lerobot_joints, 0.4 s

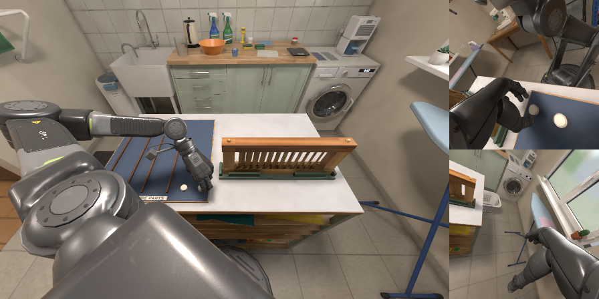R joints 3 81 46 119 89 -103 23, 316 -439 1193, 0 0 -100, 100 0 0, 96, tips 15 -12 123, 21 106 124, 4 106 125, -13 107 122, -28 104 102. L joints 88 91 -109 128 114 -59 -78, 230 287 904, 0 0 -100, 17 99 0, 38, tips 15 -20 124, 24 -73 125, 6 -73 125, -10 -40 66, -22 -39 60. Torso joints 323. Base. Head 36 48. Camera 63 46 1411, 53 39 -75, 59 -81 -1
{"right_j1.pos": 3.4, "right_j2.pos": 80.6, "right_j3.pos": 46.3, "right_j4.pos": 118.9, "right_j5.pos": 88.6, "right_j6.pos": -103.5, "right_j7.pos": 22.7, "right_grip.pos": 100, "right_thumb_x.pos": 15.0, "right_thumb_y.pos": -12.1, "right_thumb_z.pos": 123.1, "right_index_x.pos": 21.1, "right_index_y.pos": 105.7, "right_index_z.pos": 124.2, "right_middle_x.pos": 4.0, "right_middle_y.pos": 106.3, "right_middle_z.pos": 125.3, "right_ring_x.pos": -12.5, "right_ring_y.pos": 106.7, "right_ring_z.pos": 121.6, "right_little_x.pos": -28.1, "right_little_y.pos": 104.4, "right_little_z.pos": 102.2, "left_j1.pos": 88.1, "left_j2.pos": 91.3, "left_j3.pos": -109.4, "left_j4.pos": 127.6, "left_j5.pos": 114.2, "left_j6.pos": -58.9, "left_j7.pos": -77.6, "left_grip.pos": 39, "left_thumb_x.pos": 14.7, "left_thumb_y.pos": -20.3, "left_thumb_z.pos": 124.2, "left_index_x.pos": 24.1, "left_index_y.pos": -73.2, "left_index_z.pos": 125.5, "left_middle_x.pos": 6.5, "left_middle_y.pos": -73.0, "left_middle_z.pos": 124.9, "left_ring_x.pos": -10.1, "left_ring_y.pos": -40.5, "left_ring_z.pos": 66.1, "left_little_x.pos": -21.5, "left_little_y.pos": -39.3, "left_little_z.pos": 59.6, "t1.pos": 322.7, "forward.pos": 0.0, "left.pos": 0.0, "turn_left.pos": 0.0, "pan.pos": 35.9, "tilt.pos": 47.9}

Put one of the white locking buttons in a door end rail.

{"right_j1.pos": 3.4, "right_j2.pos": 80.6, "right_j3.pos": 46.3, "right_j4.pos": 118.9, "right_j5.pos": 88.6, "right_j6.pos": -103.4, "right_j7.pos": 22.7, "right_grip.pos": 100, "right_thumb_x.pos": 14.9, "right_thumb_y.pos": -12.0, "right_thumb_z.pos": 123.1, "right_index_x.pos": 21.1, "right_index_y.pos": 105.6, "right_index_z.pos": 124.3, "right_middle_x.pos": 3.9, "right_middle_y.pos": 106.3, "right_middle_z.pos": 125.3, "right_ring_x.pos": -12.6, "right_ring_y.pos": 106.7, "right_ring_z.pos": 121.6, "right_little_x.pos": -28.2, "right_little_y.pos": 104.3, "right_little_z.pos": 102.2, "left_j1.pos": 86.2, "left_j2.pos": 90.2, "left_j3.pos": -110.7, "left_j4.pos": 126.4, "left_j5.pos": 113.3, "left_j6.pos": -56.3, "left_j7.pos": -79.1, "left_grip.pos": 39, "left_thumb_x.pos": 14.6, "left_thumb_y.pos": -20.5, "left_thumb_z.pos": 124.2, "left_index_x.pos": 24.2, "left_index_y.pos": -73.2, "left_index_z.pos": 125.5, "left_middle_x.pos": 6.5, "left_middle_y.pos": -73.1, "left_middle_z.pos": 124.9, "left_ring_x.pos": -10.1, "left_ring_y.pos": -40.5, "left_ring_z.pos": 66.1, "left_little_x.pos": -21.3, "left_little_y.pos": -39.3, "left_little_z.pos": 59.7, "t1.pos": 322.7, "forward.pos": 0.1, "left.pos": 0.0, "turn_left.pos": 0.0, "pan.pos": 36.0, "tilt.pos": 47.9}
